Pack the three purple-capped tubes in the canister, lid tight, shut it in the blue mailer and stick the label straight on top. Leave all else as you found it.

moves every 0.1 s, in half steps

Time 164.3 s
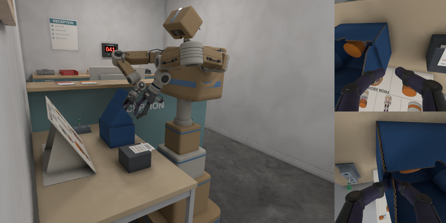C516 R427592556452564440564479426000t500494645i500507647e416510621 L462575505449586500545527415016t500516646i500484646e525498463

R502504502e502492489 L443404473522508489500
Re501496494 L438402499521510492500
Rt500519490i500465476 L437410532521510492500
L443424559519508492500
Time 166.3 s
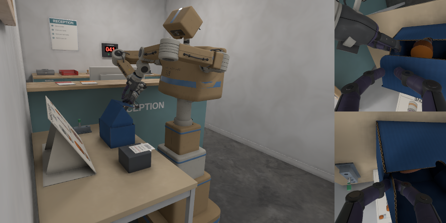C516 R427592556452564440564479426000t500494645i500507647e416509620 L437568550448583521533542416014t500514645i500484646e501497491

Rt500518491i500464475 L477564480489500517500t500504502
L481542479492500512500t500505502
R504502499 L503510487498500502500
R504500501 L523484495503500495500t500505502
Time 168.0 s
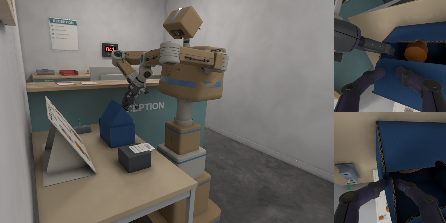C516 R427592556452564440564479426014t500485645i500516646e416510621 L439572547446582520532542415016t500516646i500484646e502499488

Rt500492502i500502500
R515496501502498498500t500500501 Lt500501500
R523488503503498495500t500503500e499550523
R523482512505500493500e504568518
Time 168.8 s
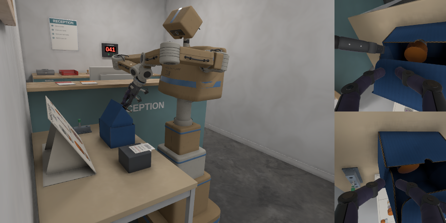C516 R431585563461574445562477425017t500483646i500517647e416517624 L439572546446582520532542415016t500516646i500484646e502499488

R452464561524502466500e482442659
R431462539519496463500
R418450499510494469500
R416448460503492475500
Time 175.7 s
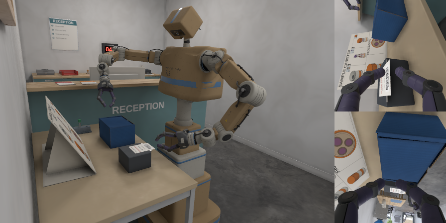C516 R416574539523580445583513554017t500483646i500517647e414502631 L493603478406525525530594519016t500517646i500484646e586536458

hold
L485504497500498500500
L471512490500496500500
L466512485500496500500
L470506484
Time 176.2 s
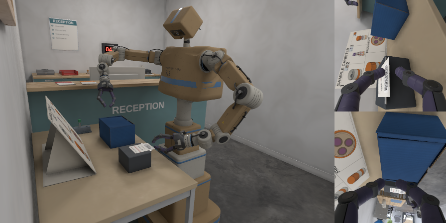C516 R416574539523580445583513554017t500483646i500517647e414502630 L488605476406525523530593520016t500517646i500484646e583539459

L472500483500498498500
L476498485
L488498492
L496498499
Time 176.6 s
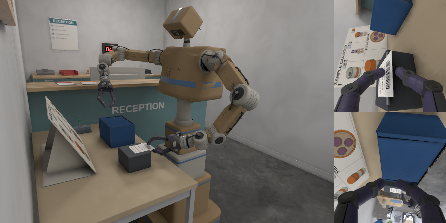C516 R416574539523580445583513554017t500483646i500517647e414502631 L483606473406526523530593520016t500517646i500484646e580540459

L498496502
hold
Lt500495500i500504500
hold
Lt500495500i500504500
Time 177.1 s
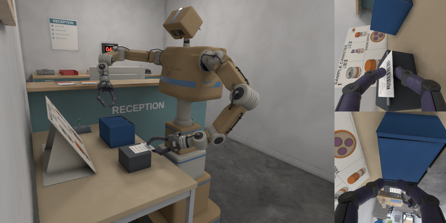C516 R416574539523580445583513554017t500483646i500517647e414502631 L483605473406526522530593520010t500513646i500486646e580540458

Lt500495500i500504500
Lt500495500i500504500
Lt500495500i500504500
Lt500496500i500505500
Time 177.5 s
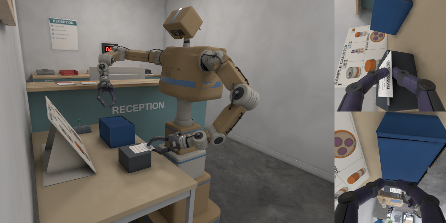C516 R416574539523580445583513554017t500483646i500517647e414502631 L483605473406526522530593520001t500508646i500490646e580540459

Li500505500
Lt500495497i500508496
Lt500489494i500516491
Lt500484491i500522487
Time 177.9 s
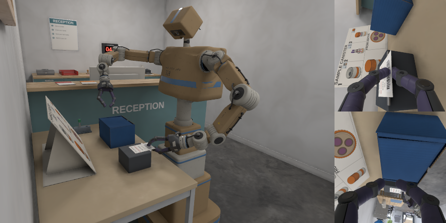C516 R416574539523580445583513554017t500483646i500517647e414502631 L483605473406526522530593520000t500506646i500492646e580540458

Lt500486492
L505496503t500486492i500522488
L510486508
L519472512t500486493
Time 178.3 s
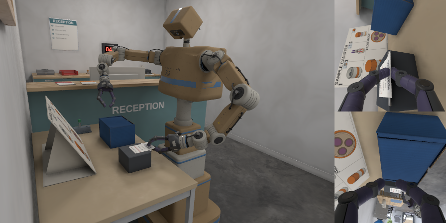C516 R415574539523580445583513554017t500483646i500517647e414502631 L483604473406525522530593520000t500505645i500493646e581539458

L531452520
L527432523
L501428535
L468432543
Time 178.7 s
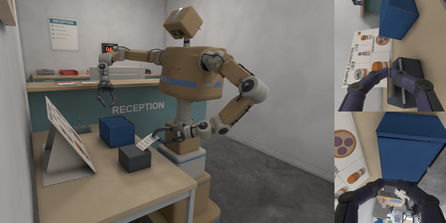C516 R416574539523580445583513554017t500483646i500517647e414502631 L487593478406526522530593520000t500504645i500493646e588531457

L437446550e465498489
L417460554
L408466558
L409466562
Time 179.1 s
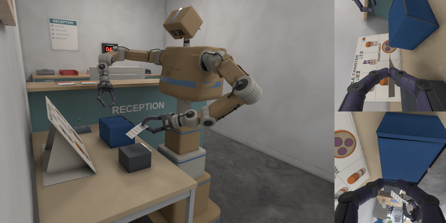C516 R416574539523580445583513554017t500483646i500517647e414502630 L472585488406526522530593520000t500504645i500493646e579533455

L416466567
L421468572
L423472580e411530513
L430478584e408528519
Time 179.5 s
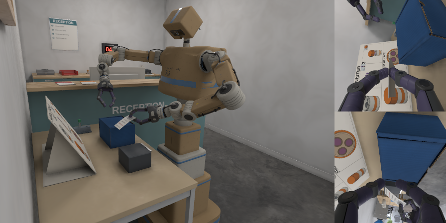C516 R416574539523580445583513554017t500483646i500517647e414502631 L455579502406526523530593520000t500504645i500493646e563539457

L436486593e408534530
L443494596e415542541
L451502598e420544549
L457506595500500500500e426542555
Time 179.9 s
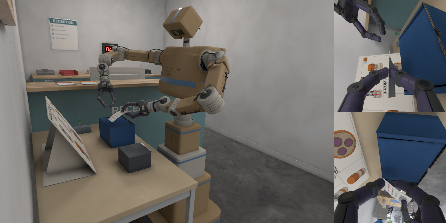C516 R415574539523580445583513554017t500483646i500517647e414502631 L443578522406526523530593520000t500504645i500493646e545547465

L467508578e441532549
L477506556
L490502531
hold
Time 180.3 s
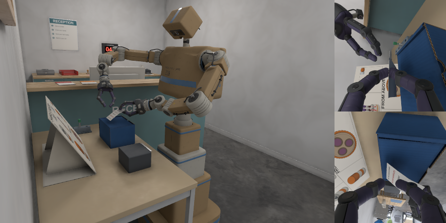C516 R415574540523580445583513554017t500483646i500517647e414502631 L437579534406526523530593520000t500504645i500493646e537552473

hold
hold
L502498500
R504500497 L502500502
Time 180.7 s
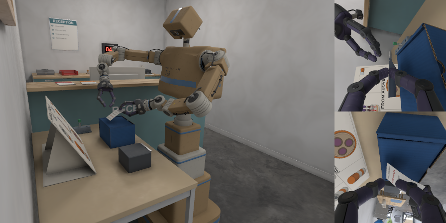C516 R415574539523580445583513554017t500483646i500517647e414502631 L437580534406526523530593520000t500504645i500493646e537552473

R507508484500498500500 L505512503505500495500
R512518469 L508526507512500489500
R515526456 L507532505516498488500
R516532452 L505530505514498489500
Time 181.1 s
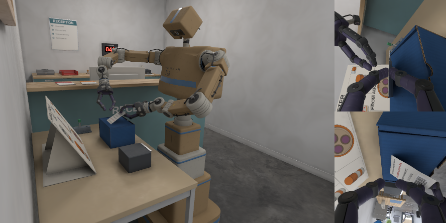C516 R417579532524580445583512555017t500483646i500517647e415505624 L438585535408530524536589527000t500504645i500493646e537553474

R516534458500500500500 L505518505509500492500
R515538466
R512540477
R509540486
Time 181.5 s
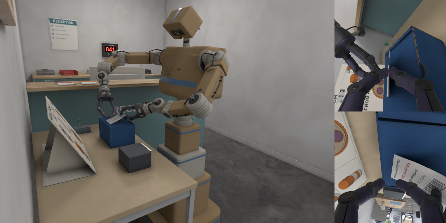C516 R419587526525580446583512555017t500483646i500517647e417510616 L438587536409532525539587530000t500504645i500493646e537554474

R505534495
R506526499
R503520504
R503518504 L502498502502500498500
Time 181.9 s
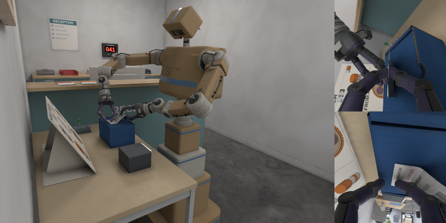C516 R420592525525580445583512555015t500483646i500515645e418514614 L438587535409532525539587529000t500504645i500493646e537554474

R501518504 L502498502510500488500
Ri500502502 L503498504519502475500
Ri500503503 L503500504527502462500e472452475
Ri500504504 L503502504532502450500
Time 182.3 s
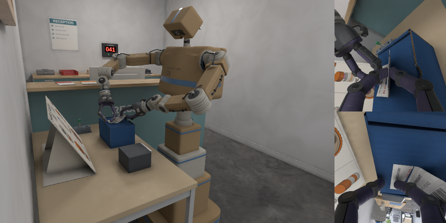C516 R421592525525580445583512555014t500483646i500514644e418514614 L438588536417546531555573541000t500504645i500493646e535549471

L500504502534502448500
Ri500505505 L502506500532500448500t500488493i500523487
L502504500527500455500
Ri500506505 L502502500519500465500
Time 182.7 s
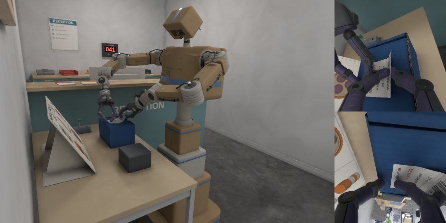C516 R420592525525579445583512555014t500483646i500514645e418514614 L438590536434562542574542553000t500504645i500493646e528540470

L504500501510500479500
Ri500506505
Ri500507505
hold
Ri500508504 Lt500490495i500518491
